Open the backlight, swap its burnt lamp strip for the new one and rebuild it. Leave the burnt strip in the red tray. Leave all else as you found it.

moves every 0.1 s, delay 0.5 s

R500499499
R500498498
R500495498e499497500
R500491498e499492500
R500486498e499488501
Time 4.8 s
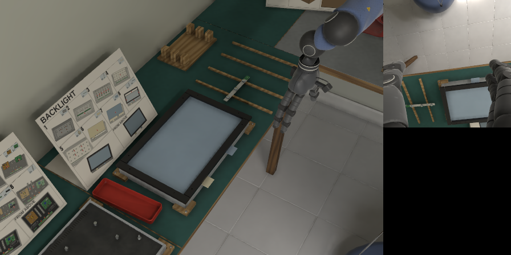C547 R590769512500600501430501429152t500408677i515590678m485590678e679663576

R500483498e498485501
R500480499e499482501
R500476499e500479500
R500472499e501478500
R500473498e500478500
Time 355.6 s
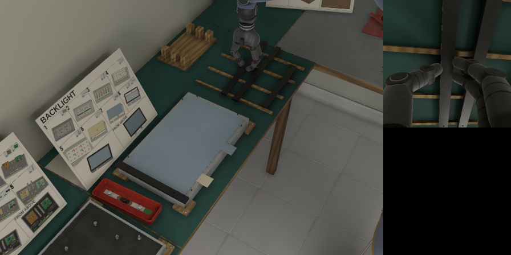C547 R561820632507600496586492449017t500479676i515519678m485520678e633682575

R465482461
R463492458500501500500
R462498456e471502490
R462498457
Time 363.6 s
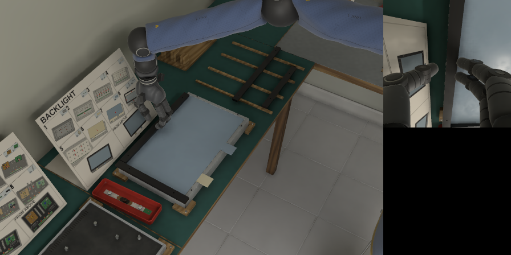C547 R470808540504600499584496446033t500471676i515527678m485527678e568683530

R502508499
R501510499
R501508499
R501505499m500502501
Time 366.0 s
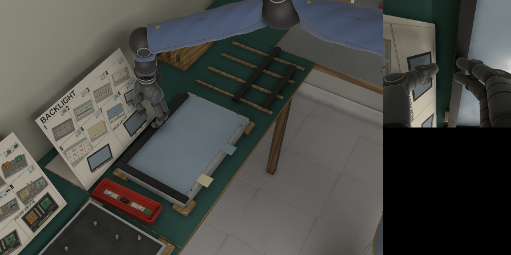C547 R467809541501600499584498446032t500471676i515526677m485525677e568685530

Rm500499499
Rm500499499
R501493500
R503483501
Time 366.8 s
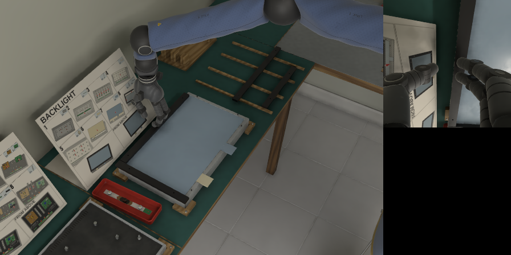C547 R467807541500600500584500446033t500471676i515527678m485528678e570683532

R553499539500500500500
R553499540
R554498540500500500500
R554499540500500501500
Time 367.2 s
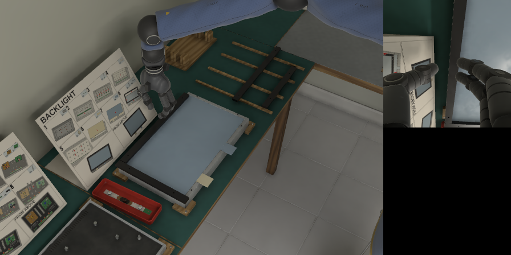C547 R475800548500600501584500446033t500471676i515527678m485527678e576677540

R554499540
R555499541
R553498540500500500500
R553499540
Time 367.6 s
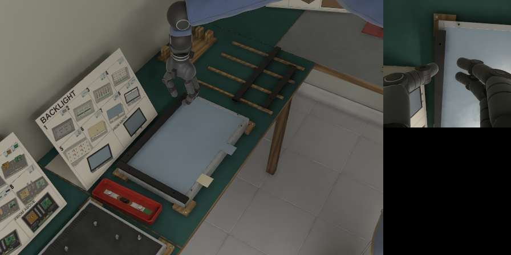C547 R497800564499600501585501447033t500471676i515527678m485527678e597674558

R553499540
R554498540501500500500
R554498540
R554498540501500501500
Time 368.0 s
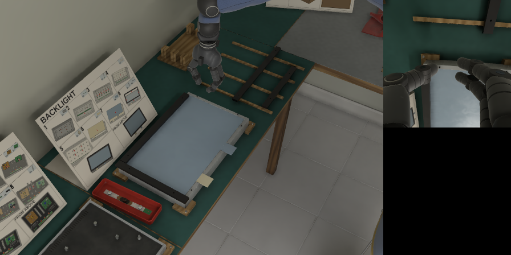C547 R519800582498600501585503447033t500471676i515527678m485527678e620672570

R553498539e539491508
R553498540e536491506
R547505536e530500504
R542520530e522513503
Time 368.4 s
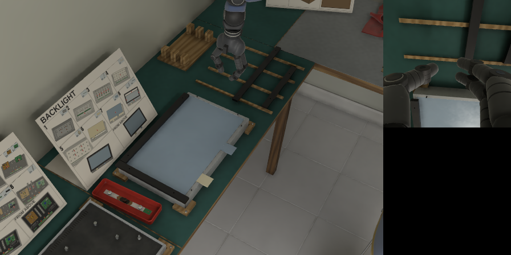C547 R541800599497600502585504447033t500471676i515527678m485527678e641671578

R528527521501500500500e509515501
R514528511e498515500
R505522501e492514499
Re494509499
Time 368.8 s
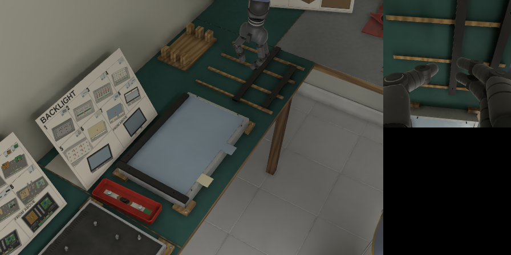C547 R563800616496600503585505447033t500471676i515527678m485527678e659668581

hold
hold
R501500498
hold
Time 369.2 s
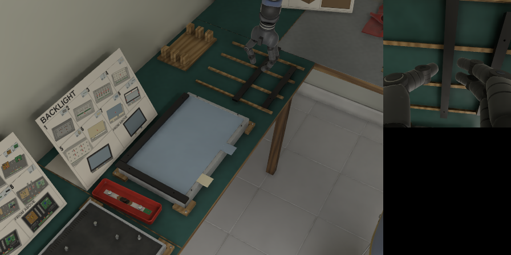C547 R573812624496600503585505447033t500471676i515527678m485527678e666672582

hold
R498498499
hold
hold
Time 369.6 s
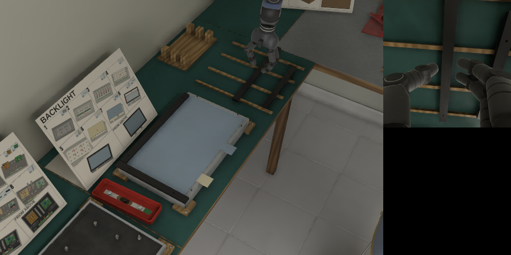C547 R574813623496600503585505447033t500471676i515527678m485527678e666674582

hold
R501507498
R501515498500501501500
R501517499
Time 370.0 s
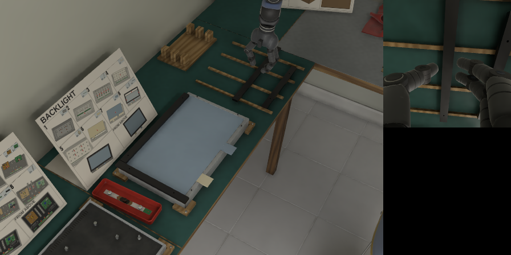C547 R573813624496600503585505447033t500471676i515527678m485527678e666674582

R500513500
R500507498500500500500
hold
hold
hold
